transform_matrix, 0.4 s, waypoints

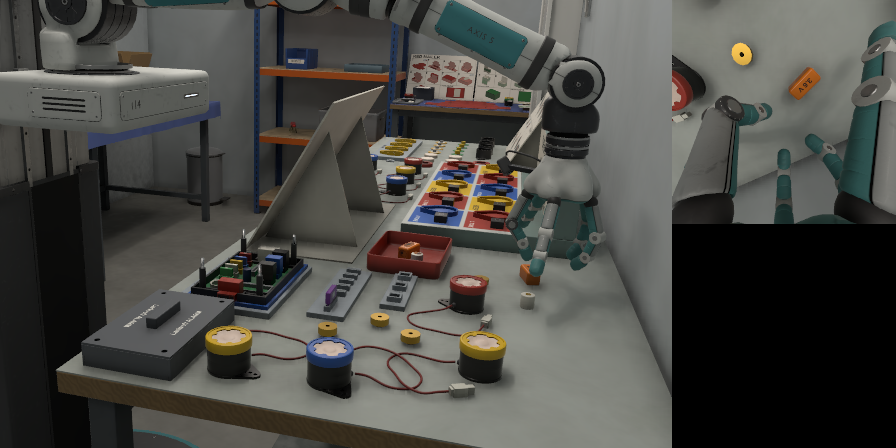R 802 38 866, 1 1 -100, 100 7 1, 57, tips 0 -36 146, 113 -37 129, 21 30 146, -21 29 147, -111 -36 131. Base. Camera 718 -953 1168, -24 93 -28, 97 26 4
matrix: -0.067 0.998 0.009 0.802 0.998 0.067 0.015 0.038 0.014 0.010 -1.000 0.866; gripper: 0.057; thumb: 0.000 -0.036 0.146; index: 0.113 -0.037 0.129; middle: 0.021 0.030 0.146; ring: -0.021 0.029 0.147; little: -0.111 -0.036 0.131
base: 0.000 0.000 0.000

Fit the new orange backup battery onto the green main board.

matrix: 0.686 0.727 0.002 0.787 0.727 -0.686 0.001 0.063 0.002 0.001 -1.000 0.865; index: 0.112 -0.037 0.130; middle: 0.021 0.030 0.147; ring: -0.021 0.029 0.146; little: -0.113 -0.036 0.129
